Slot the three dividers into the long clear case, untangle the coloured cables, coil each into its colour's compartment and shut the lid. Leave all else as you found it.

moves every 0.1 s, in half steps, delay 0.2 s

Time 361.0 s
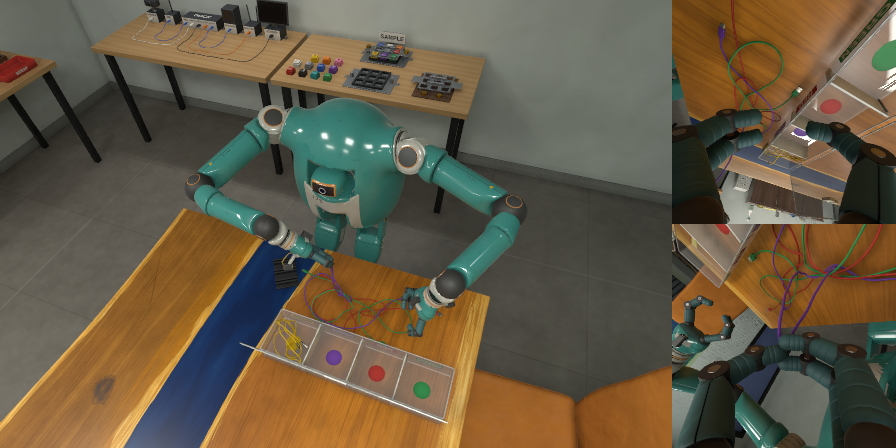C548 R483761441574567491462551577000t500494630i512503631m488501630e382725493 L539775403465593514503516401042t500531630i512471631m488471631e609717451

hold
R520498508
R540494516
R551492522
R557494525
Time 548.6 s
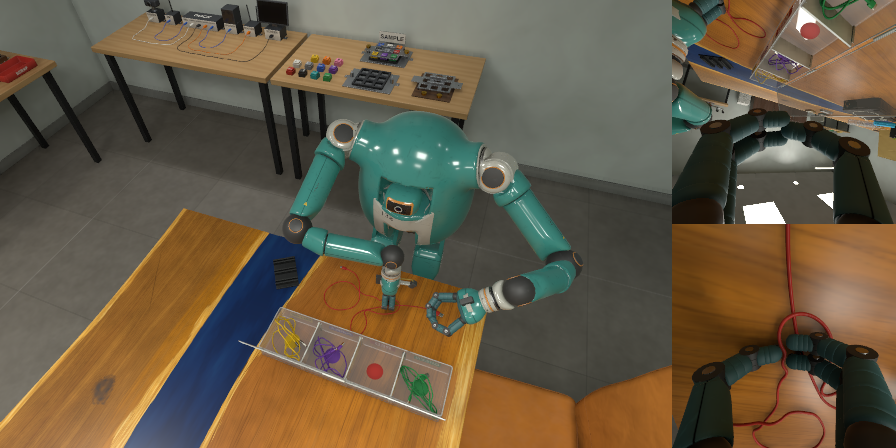C548 R529813439499600494482494402002t500490630i512509630m488508631e459743463 L549750389415553500509515401000t500506629i512497630m488497630e651752430

Rt500504500i500495500m500494500
Rt500505499i500501500m500494499
R500504503t500502498i500498499m500497498
R500504503t500505496i500495498m500495496
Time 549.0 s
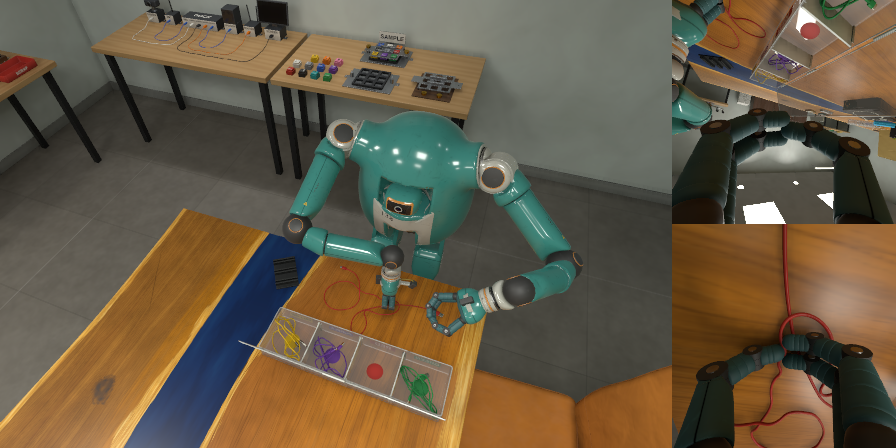C548 R529813439499600494482494402000t500492631i512507631m488504632e459743463 L549750389415553500509515401000t500506629i512497630m488497630e651752430

Rt500508494i500492497m500493495
Ri500492496
hold
Ri500494497
hold
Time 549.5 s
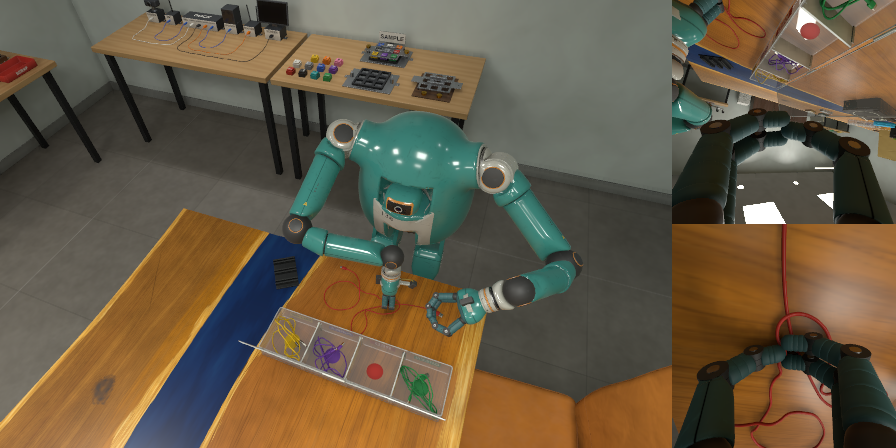C548 R529813439499600494482494402000t500493630i512505630m488504631e459743463 L549750389415553500509515401000t500506629i512497630m488497630e651752430

R500504503m500493496
hold
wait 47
R499486501 Lt500501501i500498501m500498501
R499466501 Lt500514509i500483511m500483510
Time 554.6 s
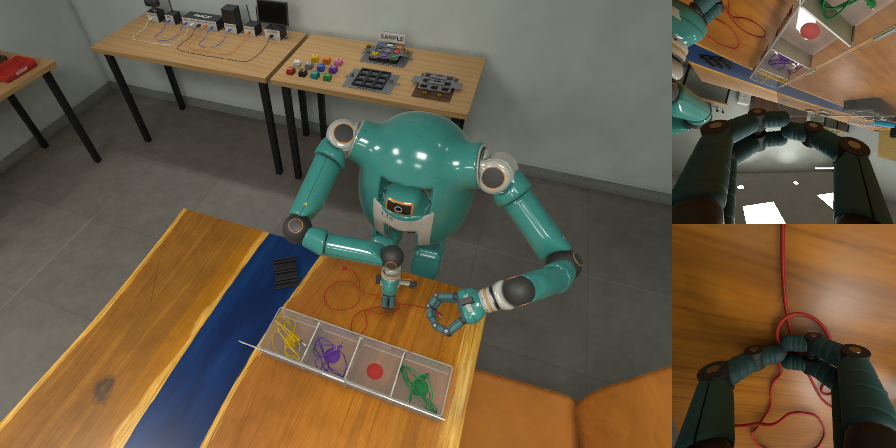C548 R529813439499600494482494402000t500493630i512505630m488504631e459743463 L549750389415553500509515401000t500506629i512497630m488497630e651752430

R499452499 Lt500538516i500462516m500460516
R497448500 Lt500546514i500455513m500452513
R493444496500502497500 Lt500536507i500465506
R490442493500508494500 Lt500519501i500478501m500480501
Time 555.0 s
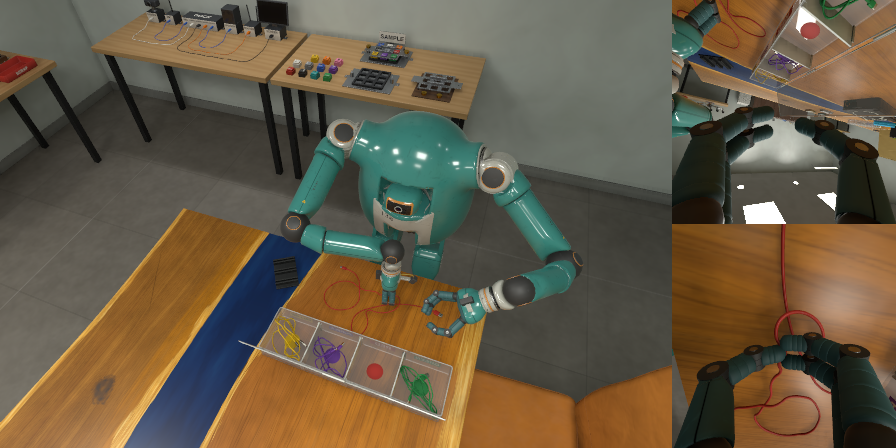C548 R529804439499600494482494402000t500493630i512504630m488504631e458738462 L549750389415553500509515401056t500538644i512466645m488463646e651752430

R484432490497514489500 Lt500509500i500489500
R479422488496520485500 Lm500496500
R474418486495522482500
R473418485495522482500
